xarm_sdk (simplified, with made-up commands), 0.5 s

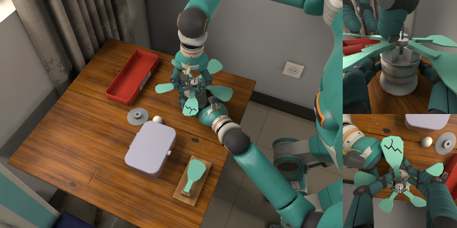R 485 -130 755, 1 1 -100, 99 -13 1, 33, tips 0 -26 146, 12 24 146, -12 25 147. L 474 -168 678, 54 -83 -13, -84 -55 0, 69, tips 0 43 145, 12 -42 146, -12 -42 146. Base. Camera 460 446 1451, 9 -56 -82, -99 -9 -4
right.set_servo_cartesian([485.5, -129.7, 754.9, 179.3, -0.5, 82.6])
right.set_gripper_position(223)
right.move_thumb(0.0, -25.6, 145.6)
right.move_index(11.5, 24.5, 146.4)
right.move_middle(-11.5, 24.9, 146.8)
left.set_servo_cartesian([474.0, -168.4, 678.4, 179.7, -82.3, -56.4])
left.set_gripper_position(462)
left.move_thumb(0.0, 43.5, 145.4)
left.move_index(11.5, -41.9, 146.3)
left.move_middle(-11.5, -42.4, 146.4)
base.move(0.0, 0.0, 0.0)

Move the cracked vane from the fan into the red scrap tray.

right.set_servo_cartesian([478.5, -131.4, 734.4, 179.8, -0.5, 87.1])
right.move_thumb(0.0, -25.2, 145.8)
right.move_index(11.5, 24.2, 146.3)
left.set_servo_cartesian([473.7, -168.5, 678.2, 180.3, -82.3, -57.0])
left.set_gripper_position(363)
left.move_thumb(0.0, 5.0, 134.6)
left.move_index(11.5, -10.3, 139.6)
left.move_middle(-11.5, -10.4, 138.6)
